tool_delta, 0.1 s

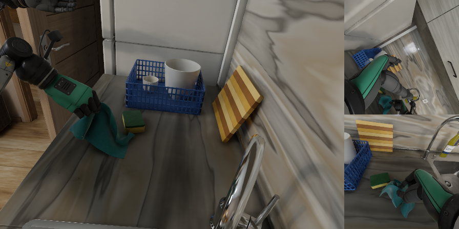R -188 348 521, 18 88 45, 93 -1 -37, 0, tips 17 40 123, 16 55 124, 6 45 63, -10 43 56, -22 42 51. L -370 94 788, 63 -17 -75, -77 -7 -63, 96, tips 15 12 123, 21 -106 124, 4 -106 125, -13 -107 122, -28 -104 102. Camera 462, 6 55 84, 99 -11 0

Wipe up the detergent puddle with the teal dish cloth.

R531541506493502511500t502525488i505476488m500500500r500500500l501500501 L500499500500500500500
